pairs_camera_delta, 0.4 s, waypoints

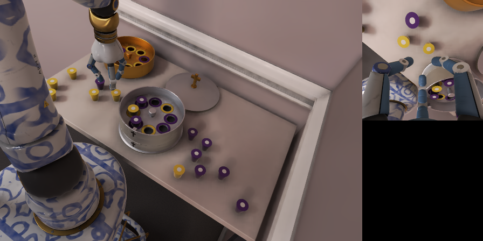R -226 -129 788, -14 65 75, 98 20 1, 43, tips 0 -30 146, 25 14 147, -26 14 147. Base. Camera 664, 14 -63 -77

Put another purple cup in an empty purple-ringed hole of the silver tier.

position x=-55 y=-31 z=+65 rotation rx=+1.9 ry=+1.3 rz=+1.1 grip=-1 thumb thumb_x=+0 thumb_y=+0 thumb_z=+0 index index_x=+0 index_y=+0 index_z=+0 middle middle_x=-1 middle_y=+0 middle_z=+0 | base forward=+0 left=+0 turn_left=+0.0
